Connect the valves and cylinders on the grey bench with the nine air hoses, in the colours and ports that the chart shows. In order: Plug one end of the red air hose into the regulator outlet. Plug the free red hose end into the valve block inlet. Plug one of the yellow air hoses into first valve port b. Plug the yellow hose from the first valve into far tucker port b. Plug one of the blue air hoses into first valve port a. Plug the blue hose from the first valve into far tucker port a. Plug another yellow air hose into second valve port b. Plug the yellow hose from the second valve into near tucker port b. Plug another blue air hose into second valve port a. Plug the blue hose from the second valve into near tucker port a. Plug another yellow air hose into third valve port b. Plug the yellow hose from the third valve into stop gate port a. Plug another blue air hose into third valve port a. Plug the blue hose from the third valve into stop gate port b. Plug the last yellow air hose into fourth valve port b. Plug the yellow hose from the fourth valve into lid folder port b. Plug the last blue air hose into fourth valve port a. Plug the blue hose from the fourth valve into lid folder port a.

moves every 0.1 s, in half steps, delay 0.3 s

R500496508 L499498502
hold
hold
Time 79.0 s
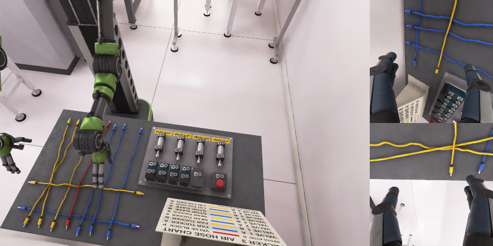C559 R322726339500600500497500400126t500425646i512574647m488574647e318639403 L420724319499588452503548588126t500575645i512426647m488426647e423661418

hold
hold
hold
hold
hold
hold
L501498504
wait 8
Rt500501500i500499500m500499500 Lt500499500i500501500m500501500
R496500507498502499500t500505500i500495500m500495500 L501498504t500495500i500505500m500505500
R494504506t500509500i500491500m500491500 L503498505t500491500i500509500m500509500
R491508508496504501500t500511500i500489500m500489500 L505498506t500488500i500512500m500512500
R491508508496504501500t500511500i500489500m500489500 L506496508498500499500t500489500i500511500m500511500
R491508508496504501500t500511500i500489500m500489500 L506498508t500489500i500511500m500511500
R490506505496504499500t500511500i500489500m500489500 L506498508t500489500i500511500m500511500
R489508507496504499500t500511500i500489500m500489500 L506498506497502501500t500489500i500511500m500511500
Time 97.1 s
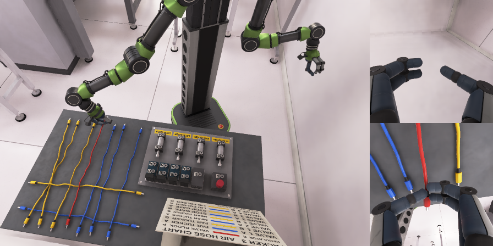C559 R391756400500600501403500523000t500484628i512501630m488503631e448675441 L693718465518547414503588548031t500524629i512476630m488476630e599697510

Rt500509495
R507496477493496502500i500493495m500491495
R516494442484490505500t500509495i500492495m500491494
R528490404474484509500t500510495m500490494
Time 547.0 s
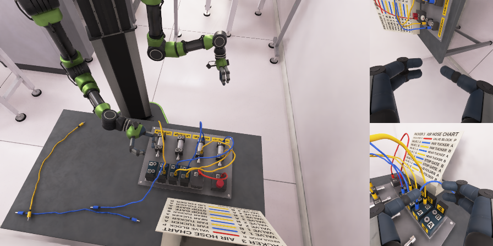C559 R466714339559514421423480439038t500472630i512527631m488527631e370697443 L561718443519547414502588548031t500524629i512476630m488476630e466697487

Rt500498501i500500501m500500501
hold
Ri500501501
hold
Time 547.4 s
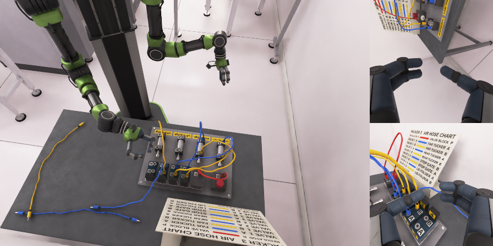C559 R465711335558516420423478440028t500478628i512522630m488523629e371697441 L561718443519547414502588548031t500524629i512476630m488476630e466697487

B501500500
B508499500
B521498500
B534497500
B545496500
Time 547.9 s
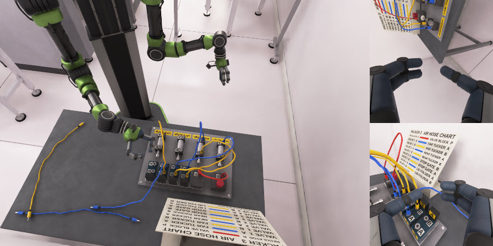C559 R465711335558516420423478440031t500475629i512523631m488523631e372697440 L561718442519547414502588548031t500524629i512476630m488476630e467697486

B551494500
B552494500
B546495499
B536496499
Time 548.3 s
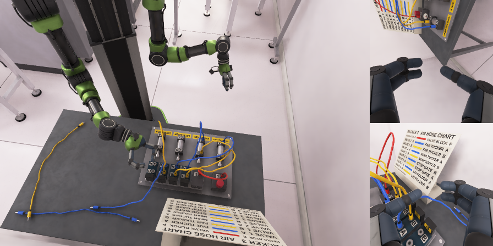C559 R471711319558516420423478440031t500475629i512523631m488523631e377697424 L566718426519547414502588548031t500524629i512476630m488476630e472697471

B523497500
hold
hold
hold
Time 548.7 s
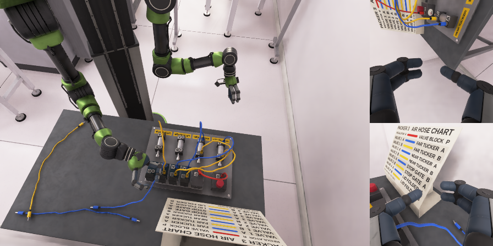C559 R475712302558516420423478440031t500475629i512523631m488523631e381697410 L571718410519547414502587549031t500524629i512476630m488476630e476697455

hold
hold
hold
hold
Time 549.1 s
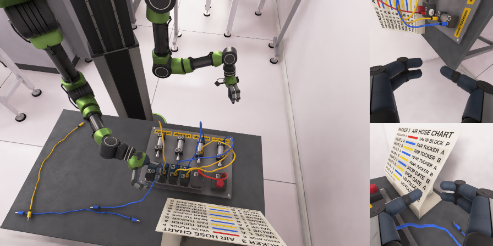C559 R474710304558516420423478440031t500475629i512523631m488523631e381697409 L570717412519547414502588548031t500524629i512476630m488476630e476697455

hold
hold
hold
hold
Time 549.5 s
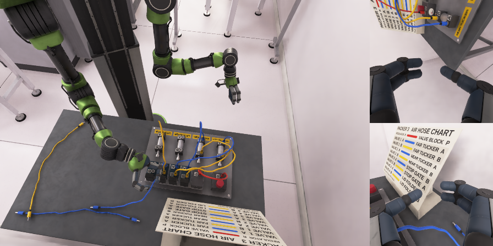C559 R475711303558516420423478440031t500475629i512523631m488523631e381697409 L571718410519547414502587548031t500524629i512476630m488476630e476697455

hold
R484518484508500507500
R466538468517500514500
R441564448528500525500
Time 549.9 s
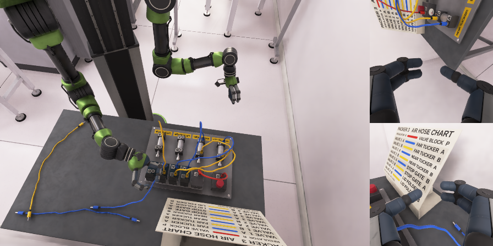C559 R475711303558516420423478440031t500475629i512523631m488523631e381697409 L570718411519547414502588548031t500524629i512476630m488476630e476697455

R422580434538500533500
R406588427544502539500
R393588427550502541500
R382580436553504544500
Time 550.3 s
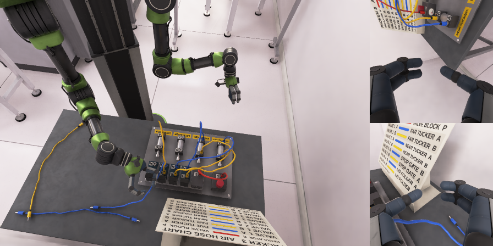C559 R468720297556532423426477437031t500475629i512523631m488523631e383697404 L570718411519547414502588548031t500524629i512476630m488476630e476697455

R372572446557504545500
R365562464559506546500
R358554479561508546500
R355548501561508546500
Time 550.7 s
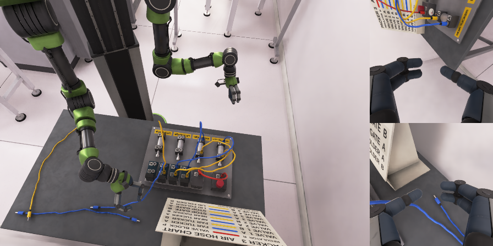C559 R450734286544563436430479431031t500475629i512523631m488523631e386695391 L570718411519547414502588548031t500524629i512476630m488476630e476697455

R354546517561508546500
R360550532562508544500
R373554538560506544500
R408560534550504534500
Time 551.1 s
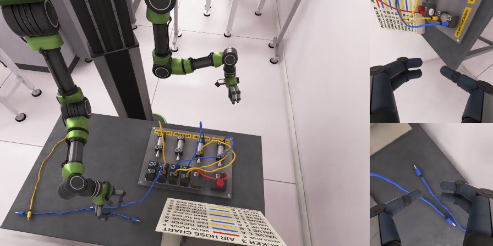C559 R427744284523589461432486428031t500475629i512523631m488523631e386691378 L570718411519547414502588548031t500524629i512476630m488476630e476697455

R442558526538502526500
R472544516522500515500
hold
hold
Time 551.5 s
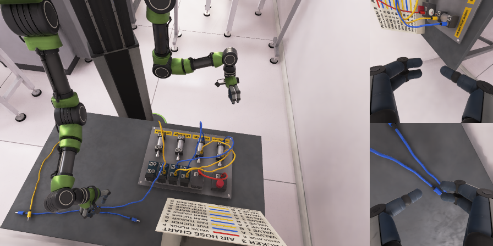C559 R409754290503599488432493427031t500475629i512523631m488523631e385687369 L570718411519547414502588548031t500524629i512476630m488476630e476697455

hold
hold
hold
hold
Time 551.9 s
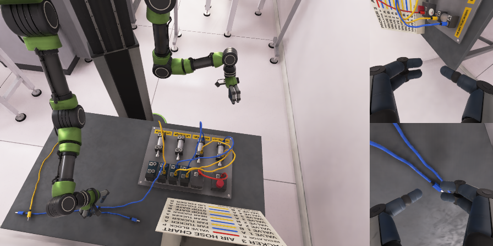C559 R408757291499600493433494426031t500475629i512523631m488523631e385686367 L570718411519547414502588548031t500524629i512476630m488476630e476697455

hold
R499498504
hold
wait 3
R500494500 L499494502
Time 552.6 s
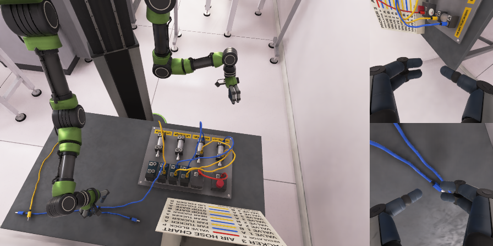C559 R408757291499600493433494426031t500475629i512523631m488523631e385686367 L570718411519547414502588548031t500524629i512476630m488476630e476697455

R500484500e501484496 L499484502e500486500
R499474502e501472496 L499474502e500474500
R499472502e501468498 L499472502e500470500
hold
hold
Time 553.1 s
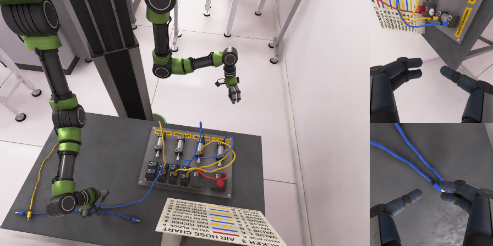C559 R408755291499600493433494426031t500475629i512523631m488523631e385684367 L570716411519547414502588548031t500524629i512476630m488476630e476696455

R497496501
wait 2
R499498502
Rt500501500i500499500m500499500
R499504502499486502500t500502499i500498499
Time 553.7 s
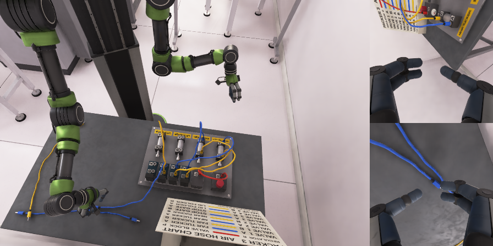C559 R408752291499600493433494426031t500475629i512523631m488523631e385682367 L570714411519547414502588548031t500524629i512476630m488476630e476693455

R499512502499466504500t500501500i500499500
R500518500496446505500
R499522502496438505500
R500522500496434505500
R497522501496434505500
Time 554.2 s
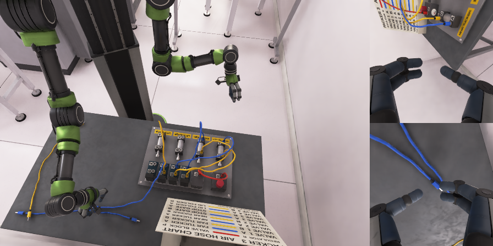C559 R408754291499600492444493417029t500476629i512522630m488523631e386681365 L570714411519547414502588548031t500524629i512476630m488476630e476693455

R497522501496434505500
R497522501496436507500t500501500i500498500m500498500
R499524502496450505500m500499500
R499528502499470504500i500499500
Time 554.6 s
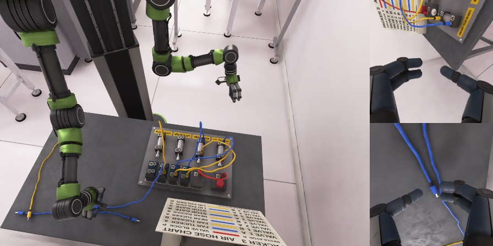C559 R407758291500599489478489403029t500476629i512522631m488523631e388679362 L570714411519547414502588548031t500524629i512476630m488476630e476693455

R499532502t500502500i500499500m500499500
R499534502t500500501
R498526508502500501500t500501500
R494516519504504499500
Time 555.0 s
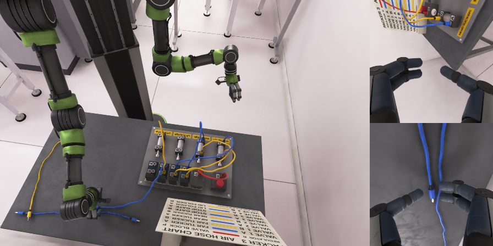C559 R407763291500599488500488401027t500477629i512521631m488521630e390677360 L570714411519547414502588548031t500524629i512476630m488476630e476693455

R491506529508506500500
R489502534509508499500
R489500534511508499500
R489500534511508499500
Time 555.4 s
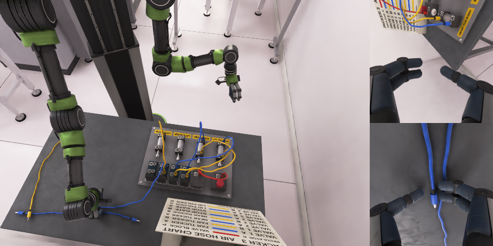C559 R407766293500600490499490400025t500478629i512520631m488521630e390677359 L570714411519547414502588548031t500524629i512476630m488476630e476693455

R492500527508508500500
hold
hold
hold
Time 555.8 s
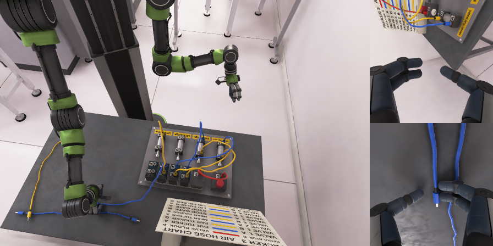C559 R405766298500600496494496400025t500478629i512520631m488521630e389679362 L570714411519547414502588548031t500524629i512476630m488476630e476693455

hold
R504500495504500499500
R505500491507498498500
R505502491
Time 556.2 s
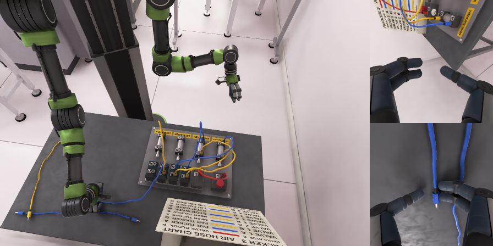C559 R405767299499600497493497400025t500478629i512520631m488521630e389679362 L570714411519547414502588548031t500524629i512476630m488476630e476693455

R504504495
R500504500
R499502502
R499500502500500500500
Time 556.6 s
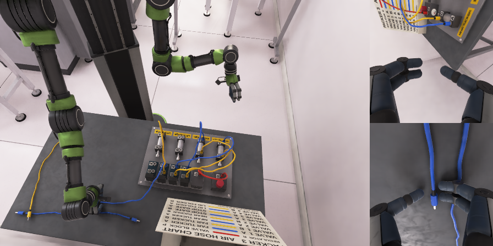C559 R406767297500600500494500400025t500478629i512520631m488521630e390676357 L570714411519547414502588548031t500524629i512476630m488476630e476693455

Rt500504500i500496500m500496500
Ri500495500m500495500
Rt500504500i500495500
Rt500504500i500495500m500495500
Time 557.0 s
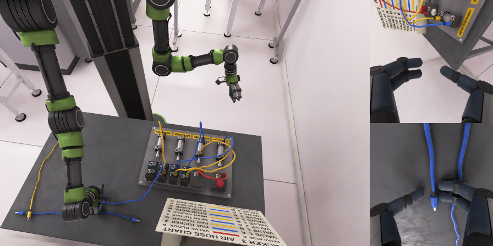C559 R406767297500600500494500400024t500479629i512520631m488520630e390675357 L570714411519547414502588548031t500524629i512476630m488476630e476693455

Rt500504501i500495500m500495500
Rt500504501i500495500m500495500
Rt500504501i500495500m500495500
Rt500505500i500495500m500495500
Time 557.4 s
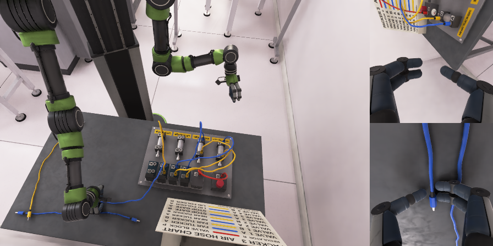C559 R406768297500600500494500400013t500484629i512514631m488514631e390675357 L570714411519547414502588548031t500524629i512476630m488476630e476693455

Rt500505500i500495500m500495500
Rt500499500i500495500m500501500
Ri500494499m500501499
Rt500499499i500494499
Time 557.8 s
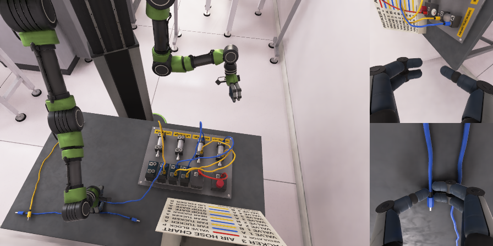C559 R406767297500600500494500400005t500488630i512509631m488510631e390675357 L570714411519547414502588548031t500524629i512476630m488476630e476693455

Ri500494499
Ri500499499
Rt500506497i500495497m500495498
Rt500512492i500491493m500490495
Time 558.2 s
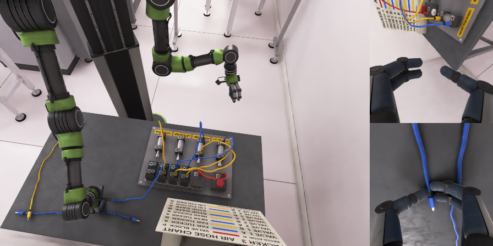C559 R406767297500600500494500400005t500486629i512505632m488512631e390675356 L570714411519547414502588548031t500524629i512476630m488476630e476693455

R499498502t500516489i500488491m500487493
R497490501498500499500i500488492
R499482502494500498500
R499468504482502490500
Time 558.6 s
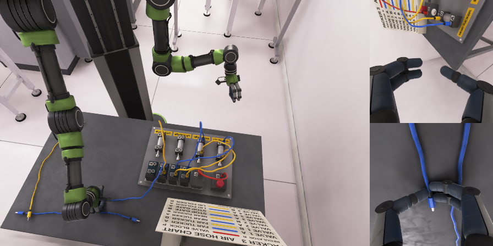C559 R406768297500600500494500400002t500488628i512505630m488509630e390675357 L570714411519547414502588548031t500524629i512476630m488476630e476693455

R501456504469502480500t500514491
R504448508458504468500
R508444509453506462500
R506458506464506468500
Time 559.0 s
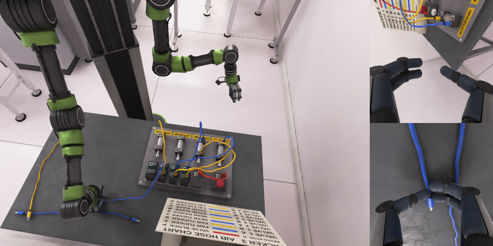C559 R406764297504600493493493401000t500489628i512504630m488508629e388681365 L571714410519547414502588548031t500524629i512476630m488476630e476693455

hold
R502490501
hold
hold
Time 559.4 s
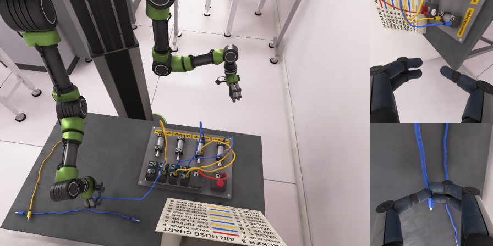C559 R408756298521594472487474404000t500489628i512505630m488509629e383688381 L570713411519547414502588548031t500524629i512476630m488476630e476693455

hold
hold
hold
hold
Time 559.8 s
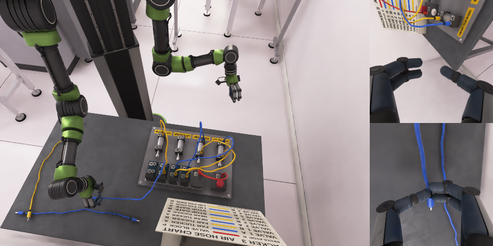C559 R408756297522593471487474404000t500490627i512505630m488509630e383688382 L571714410519547414502588548031t500524629i512476630m488476630e476693455

hold
hold
hold
hold
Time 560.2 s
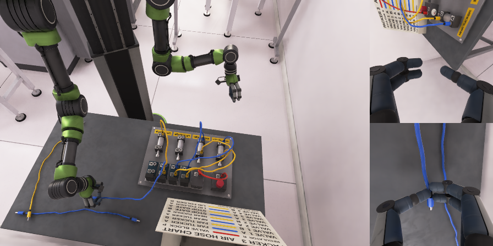C559 R408756297522593471487474404000t500490627i512505631m488509630e383689382 L570714411519547414502588548031t500524629i512476630m488476630e476693455

hold
hold
hold
hold
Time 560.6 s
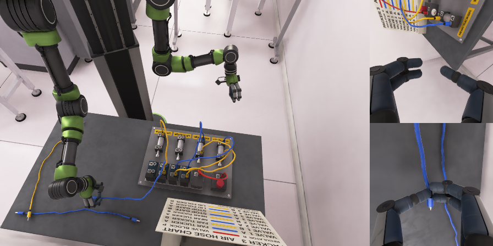C559 R408756297522593471487474404000t500491627i512505631m488509630e383689382 L570714411519547414502588548031t500524629i512476630m488476630e476693455

hold
hold
hold
Ri500487492
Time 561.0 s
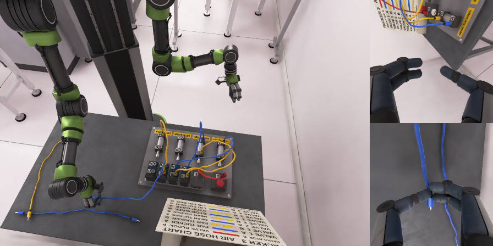C559 R408756297522593471487474404000t500491627i512505631m488509630e383689382 L570714411519547414502588548031t500524629i512476630m488476630e476693455

hold
hold
hold
hold
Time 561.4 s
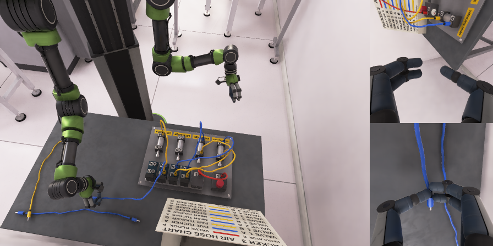C559 R408756297522593471487474404000t500491626i512505631m488509630e383689382 L570714411519547414502588548031t500524629i512476630m488476630e476693455

hold
R505480516505510483500
R513460531511522466500
R521444546516534448500
R524438556517538440500
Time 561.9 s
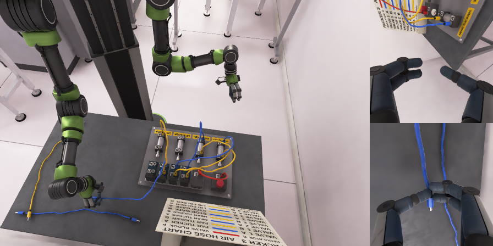C559 R408756298523593471486474404000t500491626i512505631m488509630e383689382 L570714411519547414502588548031t500524629i512476630m488476630e476693455

R530436566514534435500
R537436575509526432500m500489494
R547438586499512430500
R556442597488500431500
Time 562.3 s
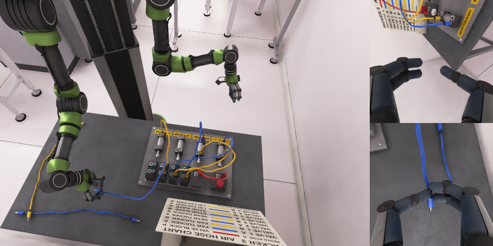C559 R413747306544585473462490408000t500491626i512505632m488509630e380691391 L570714411519547414502588548031t500524629i512476630m488476630e476693455

R561448605477488438500
R568456611470484442500
R572462612468482448500
R574468611472484449500
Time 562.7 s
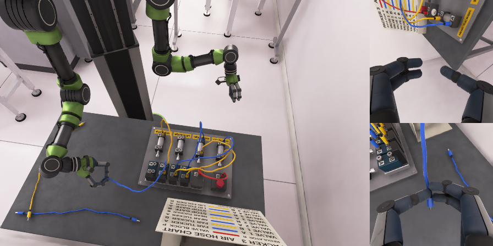C559 R422737320571563469458503410000t500491626i512504632m488508630e379693407 L570714411519547414502588548031t500524629i512476630m488476630e476693455

R577472610479486454500
R579478610486486458500
R583486610491486462500
R586492607494486467500
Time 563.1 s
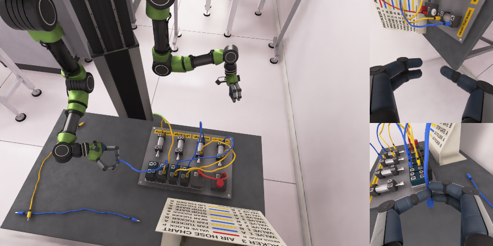C559 R434731338588536468466499406000t500491626i512504632m488508630e380693423 L571714411519547414502588548031t500524629i512476630m488476630e476693455

R593498598494484473500t500513492
R603504587492482479500
R613512567488482484500
R619520548485482487500
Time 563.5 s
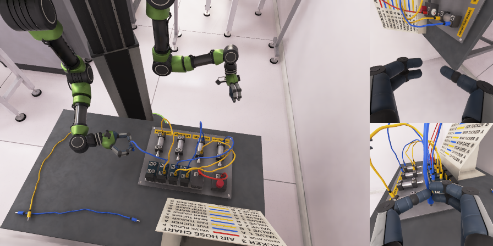C559 R448728355595517473473500404000t500491627i512504632m488508630e376691433 L571714411519547414502588548031t500524629i512476630m488476630e476693455

R607528527486486491500i500487490
R587536510489490495500i500486490
R565540501t500510494i500486491m500497499
R547542496t500509495i500487492m500498500
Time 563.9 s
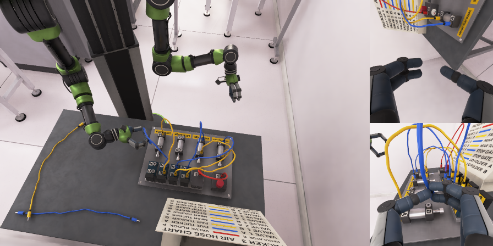C559 R466731364598507481482495402000t500493626i512505632m488502626e371692427 L570714411519547414502588548031t500524629i512476630m488476630e476693455

R528530496t500507496i500489493m500499500
R513516498499500502500t500507496
Ri500488493
Rt500508496
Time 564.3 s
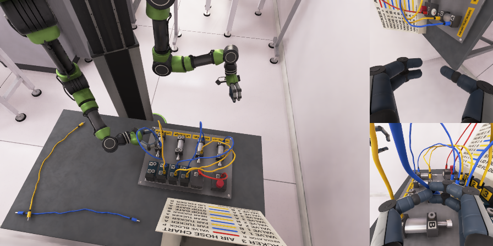C559 R476737364598505483484493402000t500493627i512505632m488501627e374693419 L571714411519547414502588548031t500524629i512476630m488476630e476693455

hold
Rt500506497i500490494m500500501
Ri500489494
Rt500507496i500488493m500499499
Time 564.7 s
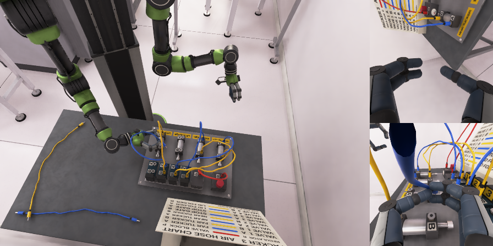C559 R476738364598506483484493402000t500493627i512505632m488502627e375693418 L571714411519547414502588548031t500524629i512476630m488476630e476693455

Rm500498499
Rt500508495m500497498
Ri500487492
Rt500509495
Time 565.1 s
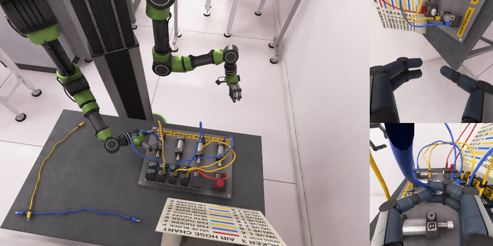C559 R476738364598506483484493402000t500493627i512505633m488502628e375693418 L571714411519547414502588548031t500524629i512476630m488476630e476693455

Rt500509494m500497498
Rt500510494i500486491
Rt500510493i500485491m500496498
R487488502503500503500t500511493
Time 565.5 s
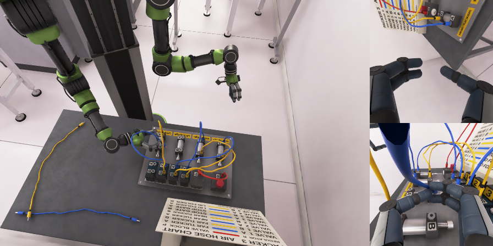C559 R476738364598506483484493402000t500493627i512505633m488501627e375693418 L571714411519547414502588548031t500524629i512476630m488476630e476693455

R470472501508502509500t500511492i500484490m500496497
R449454501512506516500t500512492m500495497
R435444501514508521500
R424442503516512528500t500513491i500483489
R417446503518518535500m500495497
